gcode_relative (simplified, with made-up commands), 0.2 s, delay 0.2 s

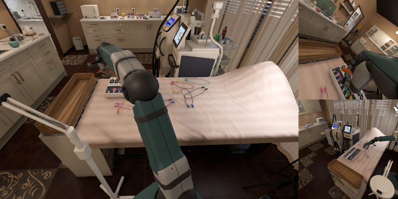R 787 -4 407, 21 0 -98, 98 -3 21, 1, tips 18 35 106, 19 57 108, 6 45 63. Base. Head -31 41. Camera 11 129 809, 65 -39 -65, -52 -85 0

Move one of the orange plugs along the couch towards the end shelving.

G91 G1 X0.3 Y-0.2 Z27.0 A-0.1 B-0.1 C-0.1 S0.0
